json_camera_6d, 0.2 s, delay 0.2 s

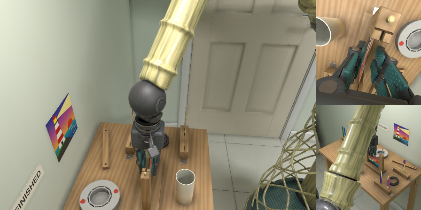R -26 169 707, -1 80 60, -100 -6 7, 22. Base. Camera 691, 0 -80 -60
{"arm": {"position": [-0.026, 0.169, 0.707], "rotation": [-0.096, 0.595, -0.798, -0.995, -0.063, 0.073], "gripper": 0.022}, "base": [0.000, 0.000, 0.000]}

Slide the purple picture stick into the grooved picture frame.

{"arm": {"position": [-0.016, 0.092, 0.674], "rotation": [-0.096, 0.634, -0.767, -0.995, -0.062, 0.074], "gripper": 0.036}, "base": [0.000, 0.000, 0.000]}
